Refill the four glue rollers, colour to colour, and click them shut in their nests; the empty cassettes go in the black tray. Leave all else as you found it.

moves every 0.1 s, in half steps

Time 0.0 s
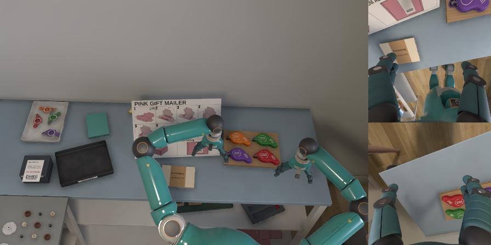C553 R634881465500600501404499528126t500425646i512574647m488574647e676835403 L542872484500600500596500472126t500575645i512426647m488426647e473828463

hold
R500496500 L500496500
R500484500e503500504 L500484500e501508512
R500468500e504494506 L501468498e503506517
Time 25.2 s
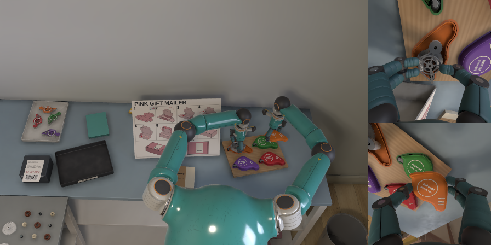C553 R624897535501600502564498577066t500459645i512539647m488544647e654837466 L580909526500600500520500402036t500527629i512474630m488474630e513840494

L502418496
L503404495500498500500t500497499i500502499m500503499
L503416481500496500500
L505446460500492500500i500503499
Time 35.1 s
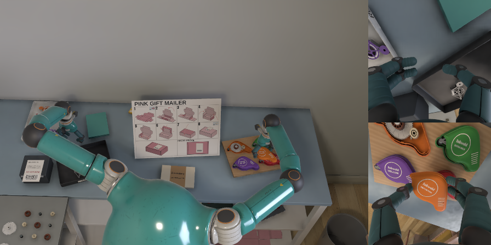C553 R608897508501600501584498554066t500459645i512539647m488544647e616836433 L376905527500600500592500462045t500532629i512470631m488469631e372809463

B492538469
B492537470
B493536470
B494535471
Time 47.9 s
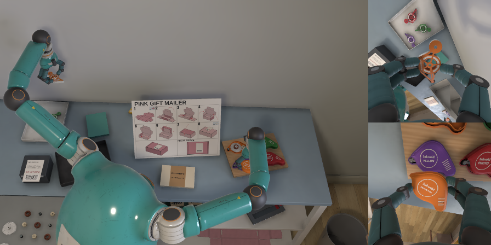C553 R589897490502600501595498531066t500459645i512539647m488544647e578836415 L365839567499600500562501578036t500527630i512474631m488474631e351794495

L622500454501570498500
L621500456501570498500
L621500456499570497500
L621502456498570499500
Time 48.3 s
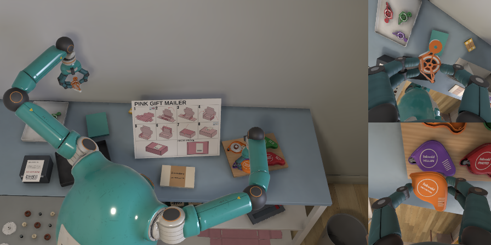C553 R589897490502600501595498531066t500459645i512539647m488544647e578836415 L391839557499600500593501535036t500527630i512474631m488474631e350794495

L621502456498570499500
L619500455499568497500
L619500455499568497500
L616500456498570499500
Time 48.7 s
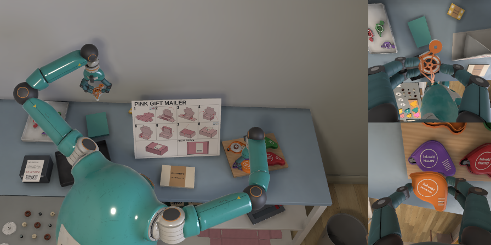C553 R589897490502600501595498531066t500459645i512539647m488544647e578836415 L418839546499600500599501483036t500527630i512474631m488474631e355801508

L613500458498566499500
L603500465500558500500e585572608
L595500467500554500500e587538577
L601498459500560500500e594508558
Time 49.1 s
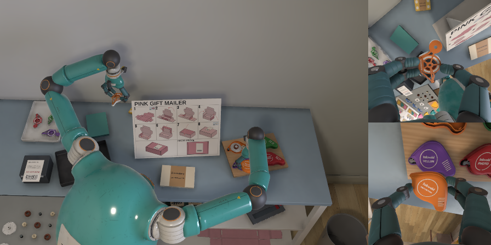C553 R589897490502600501595498531066t500459645i512539647m488544647e578836415 L437839539499600500584501446036t500527630i512474631m488474631e372814531

L612500456498566499500e606500551
L618500457498568499500t500493497i500504499e610490540
Re500500500 L618500457500568500500e609472524
L619498455501568498500e606458508
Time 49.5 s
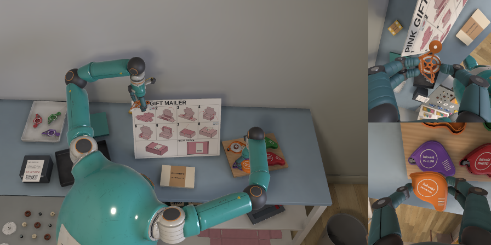C553 R589897490502600501595498531066t500459645i512539647m488544647e578836415 L466839528499600500541501409036t500527630i512474631m488474631e397811539

L617500454499568497500e600452497
L616500456499568497500e600452488
L618504457499568497500e602456480
L609524461501562498500e603484482
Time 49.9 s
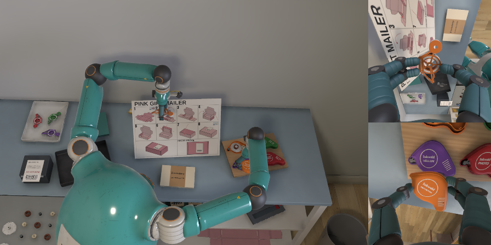C553 R589897490502600501595498531066t500459645i512539647m488544647e578836415 L492840518499600500490500401036t500527630i512474631m488474631e420801537

L596548465501554498500e590514490
L568580476498540499500e560534501
L537604489499522497500
L513612497499508497500
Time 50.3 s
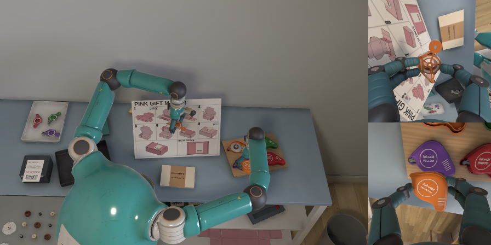C553 R589897490502600501595498531066t500459645i512539647m488544647e578836415 L505859514499600501465500406036t500527630i512474631m488474631e435807536

L503606499
L500580500
L500550500
L500524500
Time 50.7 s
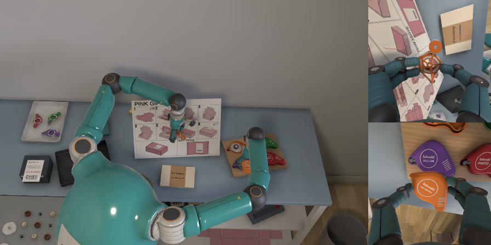C553 R589897490502600501595498531066t500459645i512539647m488544647e578836415 L505874514500600500465500406036t500527630i512474631m488474631e435816539

hold
hold
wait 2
B501498501
B502495503
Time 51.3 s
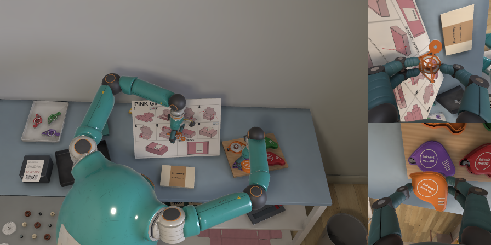C553 R589897490502600501595498531066t500459645i512539647m488544647e578836415 L505874514500600500465500406036t500527630i512474631m488474631e435817539

B502493505
B503490506
B505487508
B506485510
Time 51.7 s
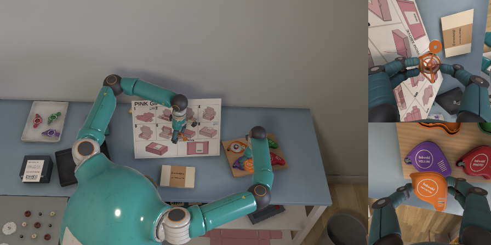C553 R592897492502600501594498533066t500459645i512539647m488544647e582836416 L508874513500600500467500406036t500527630i512474631m488474631e437817537

B506482511
L500500500 B507480513
B508478514
B509476516
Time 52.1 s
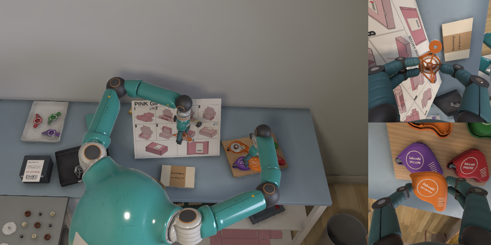C553 R598897494502600501593498537066t500459645i512539647m488544647e591836418 L513874512500600500471500404036t500527630i512474631m488474631e441817534

B509474517
B510472518
B511470519
B512468520
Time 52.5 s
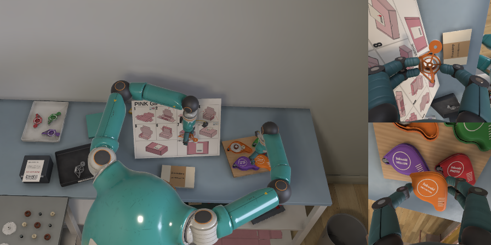C553 R606897498502600501591498542066t500459645i512539647m488544647e602836422 L520874511500600500477500403036t500527630i512474631m488474631e446817529

B512467521
B512465522
B513464523
B514464524
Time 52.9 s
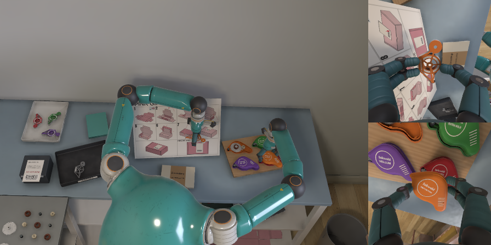C553 R615897503501600501587498549066t500459645i512539647m488544647e617836427 L528874511500600500483500401036t500527630i512474631m488474631e454817523

B514463525
B514462525
B514461525
B514461525
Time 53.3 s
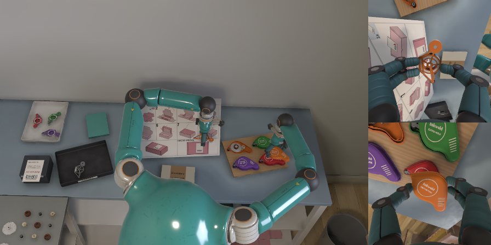C553 R625897510501600501583498555066t500459645i512539647m488544647e632836434 L537874511500600500491500400036t500527630i512474631m488474631e462817517

B514461525
B515461525
B515462524
B514462524
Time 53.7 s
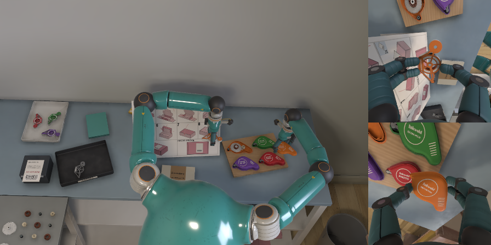C553 R634897518501600501579498561066t500459645i512539647m488544647e647836443 L547874512500600500499500400036t500527630i512474631m488474631e471817512

B514462524
B513463524
B513465523
B513466522
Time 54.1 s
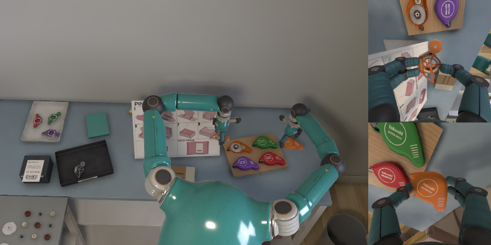C553 R642897525501600501574498567066t500459645i512539647m488544647e661836452 L556874513500600500506500400036t500527630i512474631m488474631e480817508

B512466522
B511468521
B511470519
B511472518
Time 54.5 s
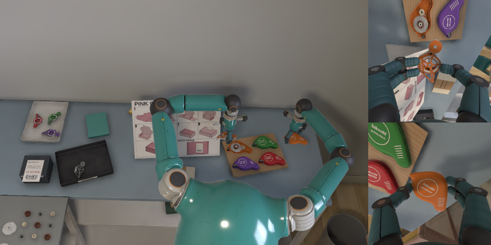C553 R649897532501600502570498571066t500459645i512539647m488544647e672836460 L563874515500600500512500401036t500527630i512474631m488474631e488817505

Lt500493496i500504500m500506497 B510473517
B509475516
B508477514
B507480513
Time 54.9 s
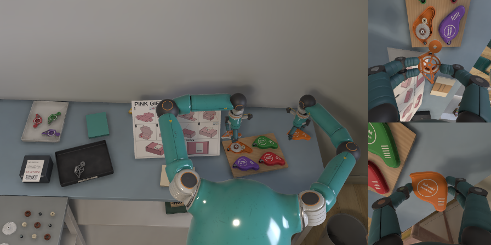C553 R653897538501600502567498575066t500459645i512539647m488544647e680836467 L569874516500600500517500401036t500527629i512474631m488474631e495817503

B506483512
B505485510
B505487508
B504489507
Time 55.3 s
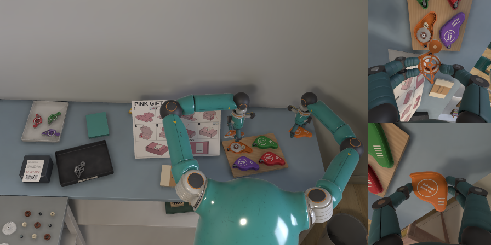C553 R656897542501600502564498577066t500459645i512539647m488544647e685836472 L572874517500600500520500402036t500527629i512474631m488474631e499817502

B503492505
B501495503
hold
hold
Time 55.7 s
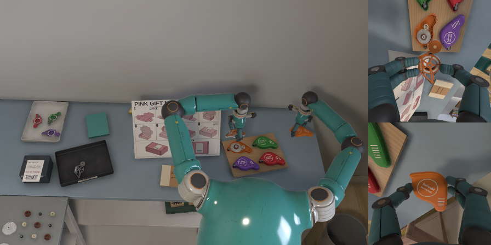C553 R657897543501600502564498577066t500459645i512539647m488544647e687836474 L573874518500600500520500402036t500527629i512474631m488474631e500817502

hold
hold
hold
hold
hold
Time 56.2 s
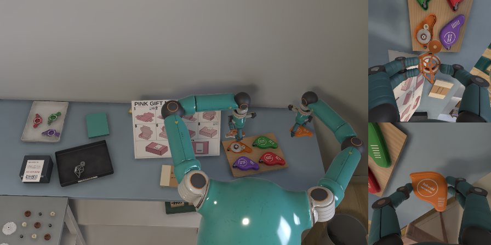C553 R656897543501600502564498577066t500459645i512539647m488544647e687836474 L573874518500600500520500402036t500527629i512474631m488474631e500817502

L500514500
L497530501
L497558501
R498500499 L495582502
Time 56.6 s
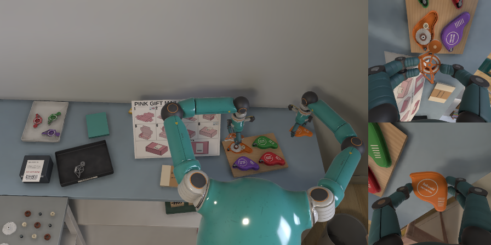C553 R656897543501600502564498577066t500459645i512539647m488544647e687836474 L572881518500600500520500402036t500527629i512474631m488474631e500820502

R486500497 L495592502
R470500496500498500500 L495586502
R441500493500496500500 L497566501
R417498487500496500500 L497540501
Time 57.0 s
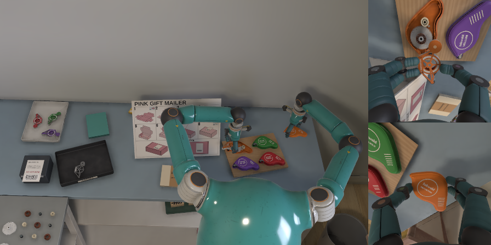C553 R647897541501600502562498578066t500459645i512539647m488544647e685837475 L571901518500600500520500402036t500527629i512474631m488474631e499830503

R406498486500494500500 L497518501
R411500486500494500500 Lt500494498i500505499m500507497
R431500490
R458500495500498500500
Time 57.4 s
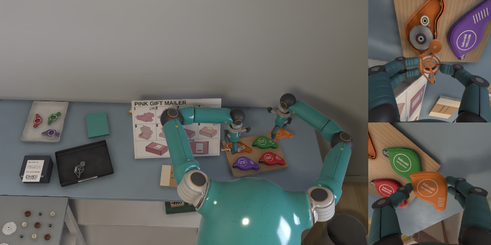C553 R630897539501600502560498580066t500459645i512539647m488544647e678837480 L571902518500600500520500402036t500527629i512474631m488474631e499832503

R481500497
hold
hold
hold
L508502506
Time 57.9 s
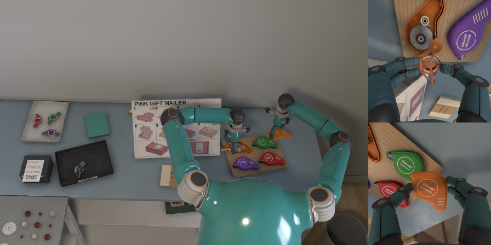C553 R628897538501600502559498580066t500459645i512539647m488544647e676837480 L571902518500600500520500402036t500527630i512474631m488474631e499831503

L520506514
L531512527500502500500
L538516535500504500500e544508511
L533524528e538510508
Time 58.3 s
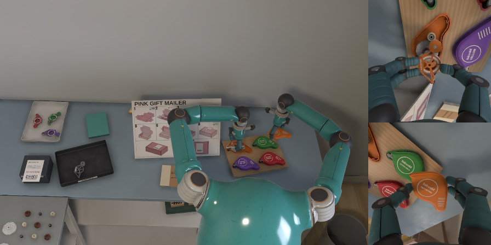C553 R629897538501600502559498580066t500459645i512539647m488544647e677837480 L578905524500600500519500402036t500527630i512474631m488474631e506833505

L519530516
L507524508
L502518501
L500510500
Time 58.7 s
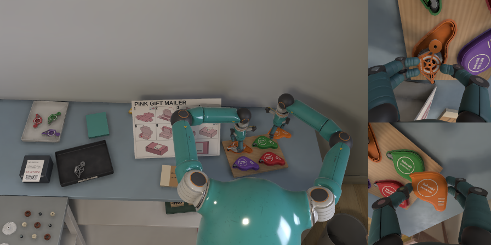C553 R629897539501600502559498580066t500459645i512539647m488544647e677837480 L580910525500600500519500402036t500527630i512474631m488474631e510836506

hold
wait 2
L500500500
L500504500
L498508499
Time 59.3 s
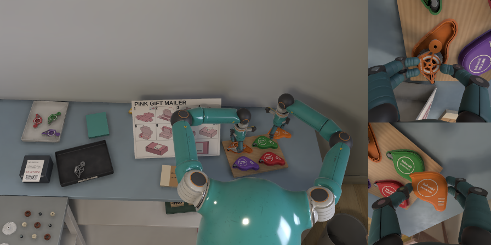C553 R629897538501600502559498580066t500459645i512539647m488544647e677837480 L580911525500600500519500402036t500527630i512474631m488474631e510837506

L498510499
L499510502
L500510500
L500508500
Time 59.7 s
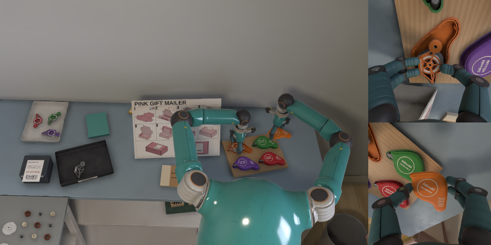C553 R629897538501600502559498580066t500459645i512539647m488544647e677837480 L580913525500600500519500402036t500527630i512474631m488474631e510838506

hold
L500500500
hold
hold
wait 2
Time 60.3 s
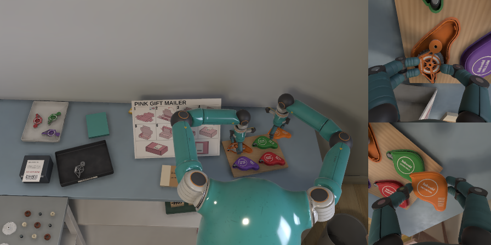C553 R629897538501600502559498580066t500459645i512539647m488544647e677837480 L580913525500600500519500402036t500527630i512475631m488474631e510838506

hold
Lt500496498i500502499m500504498
Lt500499500i500501500m500501500
Lt500501500i500499500m500499500
Lt500503500i500497500m500497500
Lt500505500i500495500m500495500
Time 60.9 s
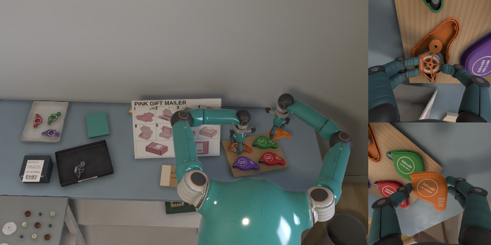C553 R629897538501600502559498580066t500459645i512539647m488544647e677837480 L580913525500600500519500402039t500529630i512473631m488473631e510838506

Li500494500
Li500496500
hold
R498500499
R495500497
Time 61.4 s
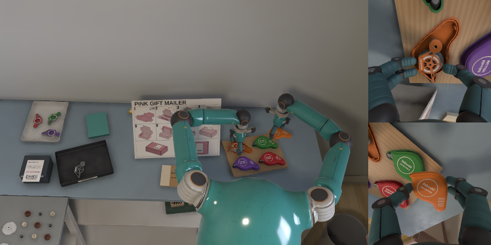C553 R628897538501600502559498580066t500459645i512539647m488544647e677837480 L580913525500600500519500402046t500533630i512469631m488469631e510838506

R487500494 L500494500
R480502490 L500480500
R471502486 L500456500
R463502479 L498428499
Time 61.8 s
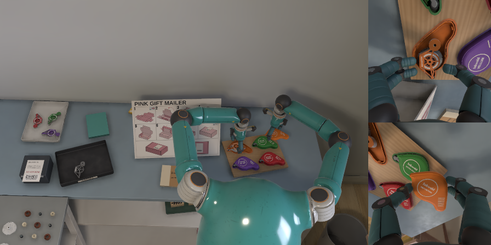C553 R624897536501600502559498580066t500459645i512539647m488544647e675838481 L580908525500600500519500402046t500533630i512468631m488469631e509835506

R454502475500502500500 L496414496500496500500
R447502471 L488420489500484500500
R443502471 L474442476501464503500
R439504469 L457472461502442505500
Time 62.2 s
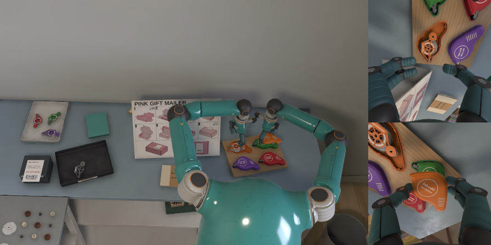C553 R615897531501600502560498580066t500459645i512539647m488544647e671838483 L578892524500600501527501404046t500533630i512468631m488469631e505826504

R440504468500502500500 L445492450502426505500
R440502468 L434500444502414505500
R443502471 L429500446501406507500e440480477
R450502475 L424500451499406506500e440480472
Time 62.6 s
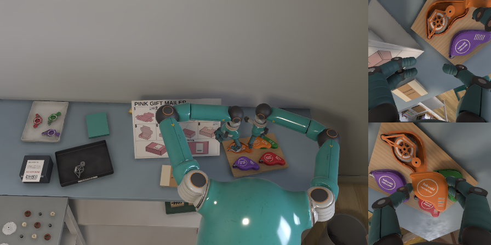C553 R600898523501600502561498579066t500459645i512539647m488544647e665839486 L563890511495600501581505442046t500533630i512468631m488469631e493823500

R458502477 L423500457498406508500e439484469
R467502481 L417502465496406507500e436490463
R477502488500502500500 L418502472496408507500e428490457
R484502492 L420502476495412506500e432490452
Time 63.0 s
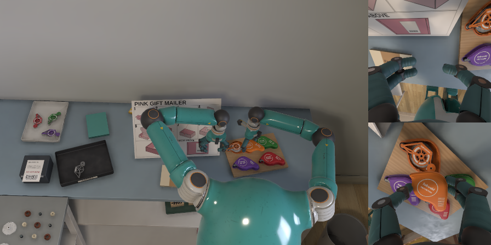C553 R592899519501600502561498579066t500459645i512539647m488544647e660840487 L545890503491599494599509509046t500533630i512468631m488469631e478820492

R491500496 L433506482496426504500
L451522486496448503500
L471536492496468503500
L489536499
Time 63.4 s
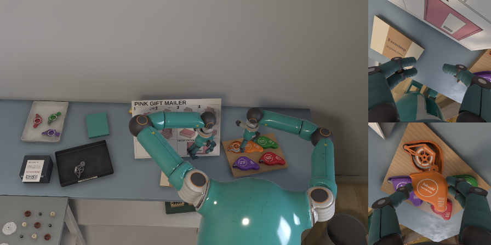C553 R591899519501600502562498579066t500459645i512539647m488544647e659840487 L533895499493599488586512549046t500533630i512468631m488469631e468820485

L497528501500498500500
hold
hold
hold
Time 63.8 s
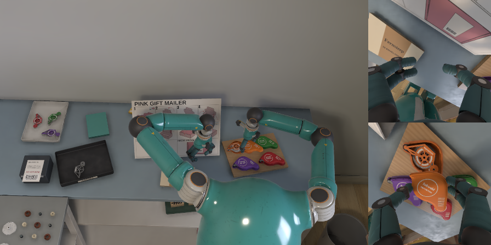C553 R591899519501600502562498579066t500459645i512539647m488544647e659840487 L533898499493599488586512550046t500533630i512468631m488469631e468822485

hold
R489504508 Lt500504505i500492510m500491510
R474510516 Lt500511513i500483515m500483516
R457516528 Lt500520514i500477513m500476513
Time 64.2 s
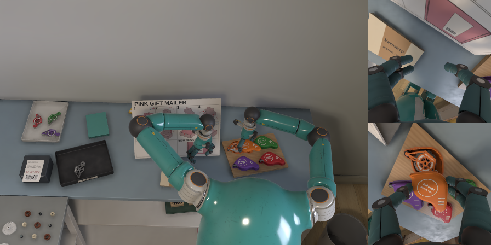C553 R587900521501600501562498579066t500459645i512539647m488544647e656840488 L533898500493599488586512549066t500540639i512456643m488457643e468822485

R446524536500498500500 Lt500527510i500479506m500479506
R460532527 Lt500529504i500474502m500474502
R480536512 Lt500519502i500482501m500481501
R494532504 Lt500510500
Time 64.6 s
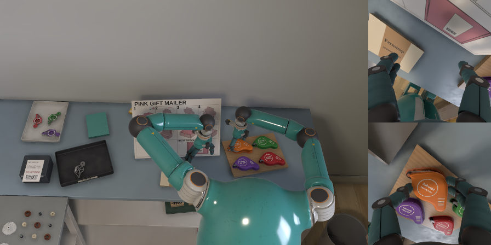C553 R580906526501600501561499579066t500459645i512539647m488544647e645844489 L533898500493599488586512549122t500569646i512430647m488430647e468822485

R499522502 Lt500504500i500496500m500496500
Lt500505499
R500504500 Lt500503499
hold
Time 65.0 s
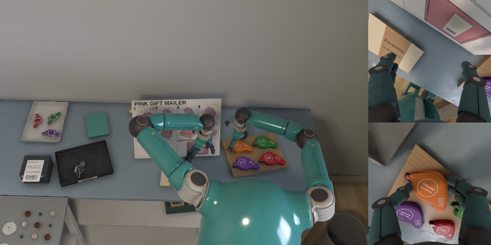C553 R580909526501600501561498579066t500459645i512539647m488544647e645845489 L533898500493599488586512549126t500575646i512426647m488426647e468822485

hold
Rt500509499i500493500m500494499
Rt500503500i500498500m500498500
Rt500499500i500501500m500501500
Rt500498500i500502500m500502500
Rt500497500i500503500m500503500
Rt500496500i500504500m500504500
Rt500495500i500505500
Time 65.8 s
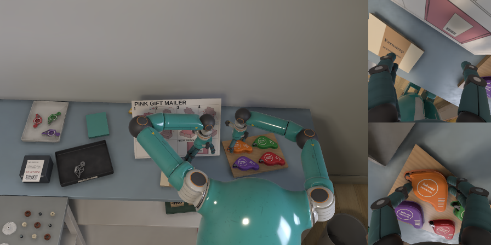C553 R580909526501600501561498579073t500455645i512543647m488547647e645845489 L533898500493599488586512549126t500575645i512426647m488426647e468822485

Rm500501500
R500498500t500498500m500499500
R500486500
R502476501
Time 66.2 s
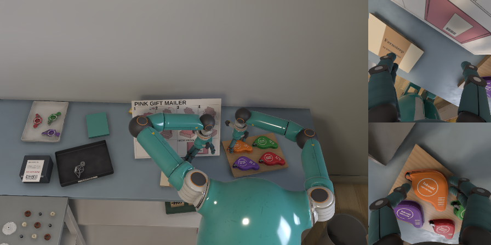C553 R580908526501600501561498579078t500452645i512546647m488548647e645845489 L533898500493599488586512549126t500575645i512426647m488426647e468822485

R511474510504500497500
R523476521507500495500
R537482532510500494500
R544490538511500492500
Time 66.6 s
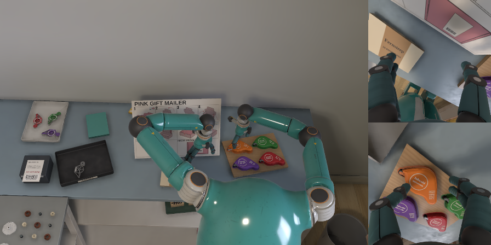C553 R585903530504600506561493579078t500452645i512546647m488548647e648841489 L533898500493599488586512549126t500575645i512426647m488426647e468822485

R534500531508500493500
R519510516
R508518506
R503520504
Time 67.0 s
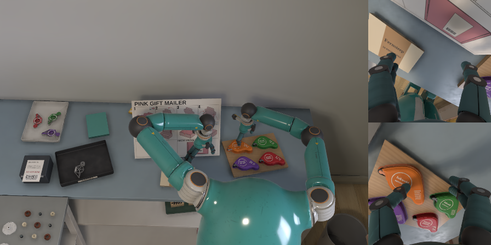C553 R590904535507599510561488579078t500452645i512546647m488548647e649841489 L533898500493599488586512549126t500575645i512426647m488426647e468822485

R501524503
R503528504t500501501
R503532504 L501502503
R503536504
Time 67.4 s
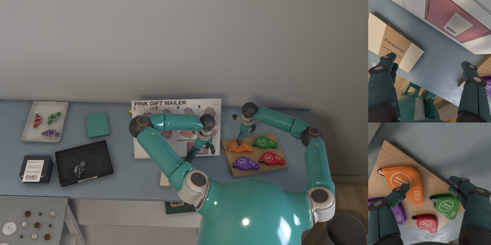C553 R590905535505600508560491579080t500450645i512546647m488548647e649841489 L533898499493599488586512549126t500575645i512426647m488426647e468822485

R503538504t500503502
hold
R502526501
R499510497t500504502
